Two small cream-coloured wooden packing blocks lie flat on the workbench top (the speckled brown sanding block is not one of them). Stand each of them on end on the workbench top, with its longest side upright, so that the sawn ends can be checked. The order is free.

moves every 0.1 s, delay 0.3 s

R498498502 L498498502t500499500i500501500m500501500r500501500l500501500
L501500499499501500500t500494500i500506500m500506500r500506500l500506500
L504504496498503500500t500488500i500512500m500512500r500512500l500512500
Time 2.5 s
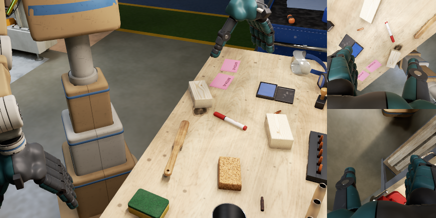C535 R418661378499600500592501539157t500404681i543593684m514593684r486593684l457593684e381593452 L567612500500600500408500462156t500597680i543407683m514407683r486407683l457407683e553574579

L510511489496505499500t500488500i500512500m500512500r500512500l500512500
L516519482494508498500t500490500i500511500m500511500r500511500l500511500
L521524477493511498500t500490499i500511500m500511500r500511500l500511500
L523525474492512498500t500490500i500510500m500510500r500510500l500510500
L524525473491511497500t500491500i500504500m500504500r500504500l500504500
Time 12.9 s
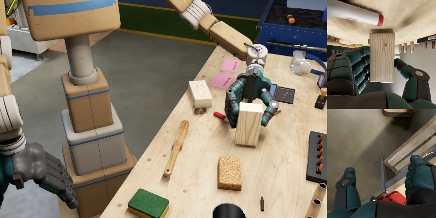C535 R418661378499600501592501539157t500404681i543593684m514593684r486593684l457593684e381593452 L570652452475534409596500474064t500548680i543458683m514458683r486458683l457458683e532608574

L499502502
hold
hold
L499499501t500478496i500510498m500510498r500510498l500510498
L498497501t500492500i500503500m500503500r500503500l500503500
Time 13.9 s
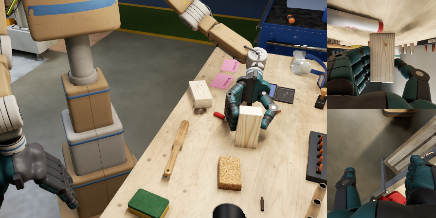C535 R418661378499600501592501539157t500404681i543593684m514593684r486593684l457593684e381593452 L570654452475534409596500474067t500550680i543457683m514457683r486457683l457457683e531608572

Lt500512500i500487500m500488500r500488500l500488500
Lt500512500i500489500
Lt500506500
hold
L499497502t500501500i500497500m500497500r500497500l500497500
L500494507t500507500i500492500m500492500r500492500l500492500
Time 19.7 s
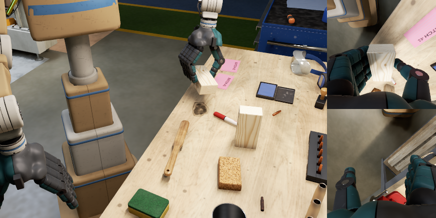C535 R418661378499600501592501539157t500404681i543593684m514593684r486593684l457593684e381593452 L538649522488597481594517530064t500546680i543457684m514457684r486457684l457457684e542567617

L503493499505488512500
L503494499505488512500
L503494499504487512500
L503495500505487512500
L503495500505488513500
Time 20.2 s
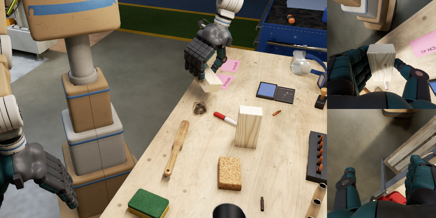C535 R418661378499600501592501539157t500404681i543593684m514593684r486593684l457593684e381593452 L540645521468594485577535553064t500546680i543457684m514457684r486457684l457457684e545568612

L503496499505488513500
L504496499505487512500
L503497500505487512500
L503497500505488512500
L502498500505488512500
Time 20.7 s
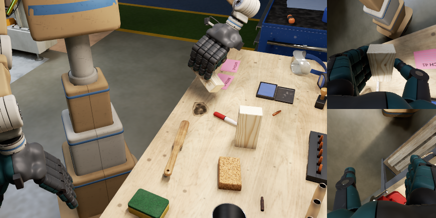C535 R418661378499600500592501539157t500404681i543593684m514593684r486593684l457593684e381593452 L542643520449585483552546572064t500546680i543457684m514457684r486457684l457457684e545574608

L503498499505488512500
L503499500505487512500
L503499500505487512500
L502499500505488513500
L502499500504488513500
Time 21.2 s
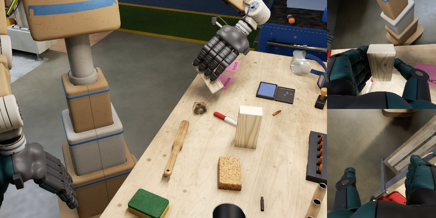C535 R418661378499600500592501539157t500404681i543593684m514593684r486593684l457593684e381593452 L545643519435572477523547585064t500546680i543457684m514457684r486457684l457457684e544580605

L502500500505487512500
L502500500505487512500
L502501500505488512500
L502501500505488512500
L502501499505488513500
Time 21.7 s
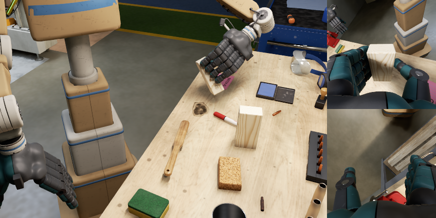C535 R418661378499600501592501539157t500404681i543593684m514593684r486593684l457593684e381593452 L547643518426558466490541591064t500546680i543457684m514457684r486457684l457457684e542585603

L502502499505487513500
L502502500505487512500
L501502501505487512500
L501503500504488512500
L501504500504488512500
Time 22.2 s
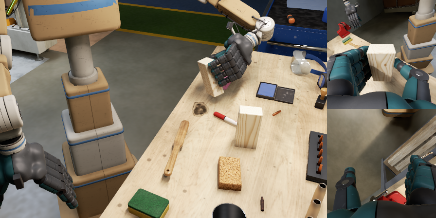C535 R418661378499600501592501539157t500404681i543593684m514593684r486593684l457593684e381593452 L549645517423541452458524587064t500546680i543457684m514457684r486457684l457457684e539591602

L501504500504489512500
L501505500504490510500
L500505500503493506500
L499504501502496503500
L498501501
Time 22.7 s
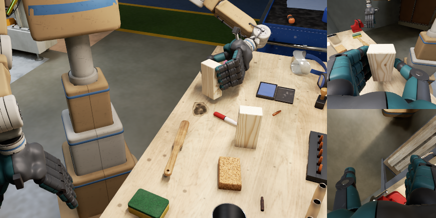C535 R418661378499600501592501539157t500404681i543593684m514593684r486593684l457593684e381593452 L551648517427528438437505577064t500546680i543457684m514457684r486457684l457457684e535595602

hold
L498498500500500500500
hold
hold
L499503501
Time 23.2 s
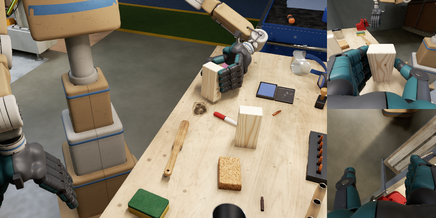C535 R418661378499600501592501539157t500404681i543593684m514593684r486593684l457593684e381593452 L551650517429526435432500574064t500546680i543457684m514457684r486457684l457457684e534597602

L498508501499500500500
L498510501
L498508501
L498506501500500500500
L498507501
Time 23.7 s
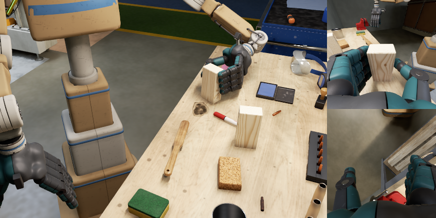C535 R418661378499600501592501539157t500404681i543593684m514593684r486593684l457593684e381593452 L551653517429526434432500574064t500546680i543457684m514457684r486457684l457457684e534599599

hold
Li500512498
hold
hold
L498502501t500479496i500509499m500509499r500509499l500509499
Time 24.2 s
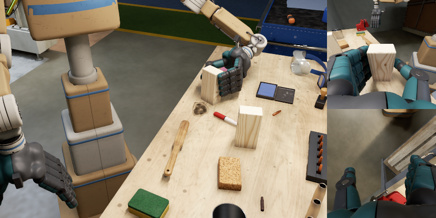C535 R418661378499600501592501539157t500404681i543593684m514593684r486593684l457593684e381592452 L551654517429524434432502574064t500547679i543457684m514457684r486457684l457457684e534600597

L498498501t500493500i500503500m500503500r500503500l500503500
L498497501t500501500i500499500m500499500r500499500l500499500
L498498501t500501500i500499500m500499500r500499500l500499500
Lt500501500i500498500m500498500r500498500l500498500
Lt500502500i500498500m500498500r500498500l500498500
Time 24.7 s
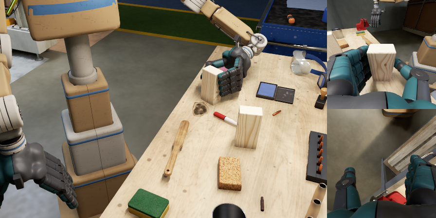C535 R418661378499600501592501539157t500404681i543593684m514593684r486593684l457593684e381592452 L551654517429525434432501574065t500547680i543456684m514456684r486456684l457456684e534600598

L501495504t500505500i500494500m500494500r500494500l500494500
L506492507t500512500i500489500m500489500r500489500l500487500
L512488512t500514501i500486500m500486500r500486500l500486500
L516481516
L520471520t500506500
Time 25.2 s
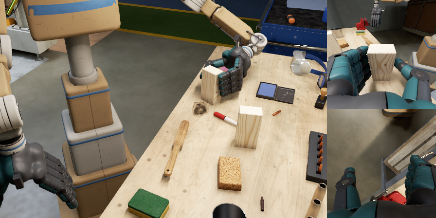C535 R418661378499600501592501539157t500404681i543593684m514593684r486593684l457593684e381593452 L551654517429525434432500574071t500550680i543453684m514453684r486453684l457453684e534599599

L521463522
L520461521
L517465518t500501500
L512475513
L506485508
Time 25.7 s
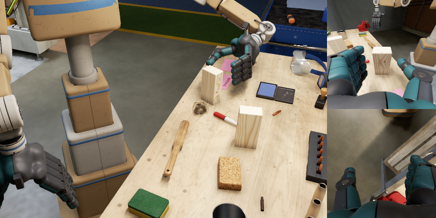C535 R418661378499600501592501539157t500404681i543593684m514593684r486593684l457593684e381593452 L561642526429526434432500573097t500563680i543440684m514440684r486440684l457440684e539590602

L502492504
hold
hold
L497498501
hold
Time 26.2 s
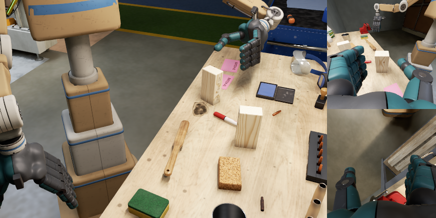C535 R418661378499600501592501539157t500404681i543593684m514593684r486593684l457593684e381593452 L568632532429526434432500573098t500563680i543440684m514440684r486440684l457440684e542583604

hold
L497498501
L497499501
hold
hold
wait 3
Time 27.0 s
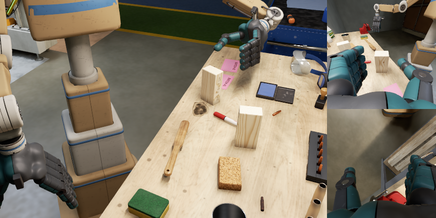C535 R418661378499600501592501539157t500404681i543593684m514593684r486593684l457593684e381593452 L568632532429525434432500574098t500563680i543440684m514440684r486440684l457440684e542583604

hold
hold
hold
hold
hold
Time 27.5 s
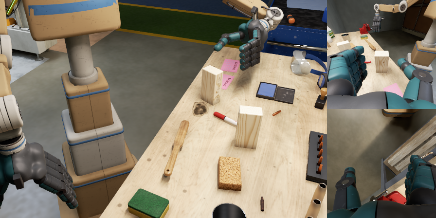C535 R418661378499600501592501539157t500404681i543593684m514593684r486593684l457593684e381593452 L568632532429525434432500574098t500563680i543440684m514440684r486440684l457440684e542583604

hold
hold
hold
hold
hold
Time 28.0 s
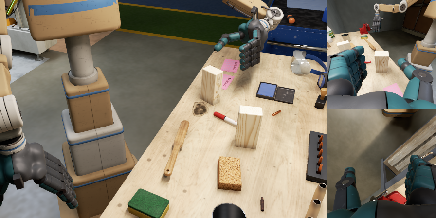C535 R418661378499600501592501539157t500404681i543593684m514593684r486593684l457593684e381593452 L568632532429525434432500574098t500563680i543440684m514440684r486440684l457440684e542583604

done
